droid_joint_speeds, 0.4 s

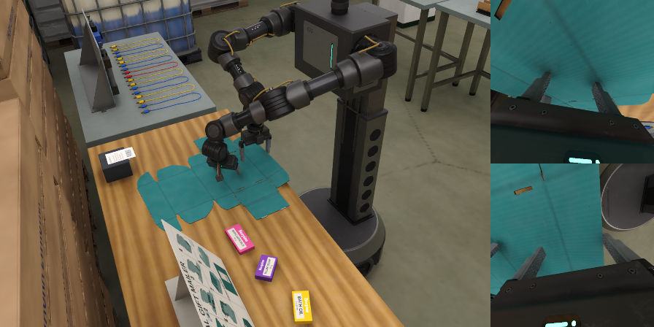R joints 89 -3 -123 101 -58 -9 101, 422 -22 34, 6 0 -100, -100 -1 -6, 110. L joints 78 -10 -130 33 -49 53 15, 557 -10 18, -35 -35 -87, 71 -71 0, 80. Torso joints 780. Base. Camera 1062 1253 1117, -33 -71 -62, -88 47 -7

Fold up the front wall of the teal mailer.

[0.09, 0.03, 0.06, 0.02, -0.04, 0.08, -0.01, 0.00, 0.00, -0.01, -0.01, -0.02, 0.01, 0.02, 0.00, 0.27, 0.000, 0.000, 0.000, 0.000]
